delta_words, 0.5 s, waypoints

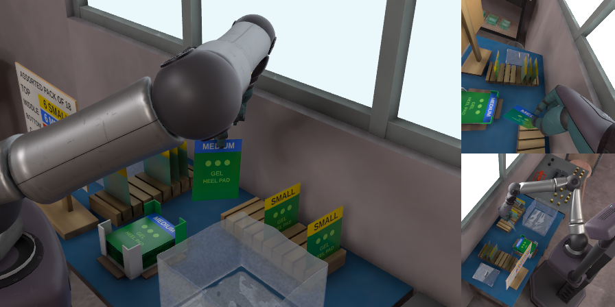R -18 496 970, -6 97 -23, -27 21 94, 0, tips 15 39 124, 17 54 125, 7 45 65, -10 42 57, -22 41 52. Base. Camera 707, 0 48 88, 100 -1 0

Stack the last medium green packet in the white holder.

R left 86 up 2 near 16 tipnear 15 cw 35 tipleft 2t501504498i501495498m500500500r500500500l500500500 B500500500
